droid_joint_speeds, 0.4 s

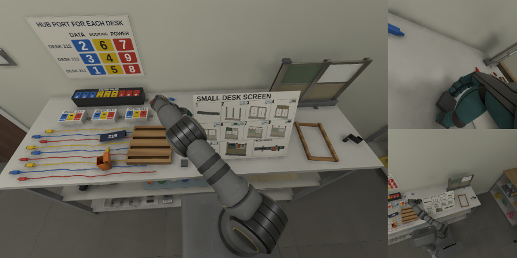R joints -43 64 -22 62 -19 60 104, 572 179 14, 0 0 -100, 47 -88 0, 44, tips 13 11 104, 18 67 105, 3 68 105. Torso joints 581. Base. Camera 13 155 694, 59 -4 -81, -6 -100 0

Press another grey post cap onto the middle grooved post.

[0.00, 0.01, 0.00, -0.02, 0.00, 0.02, 0.00, 0.59, 0.000, 0.016, 0.000, 0.000, -0.013, 0.000, 0.000, -0.013, 0.000, 0.000, 0.000, 0.000, 0.000]
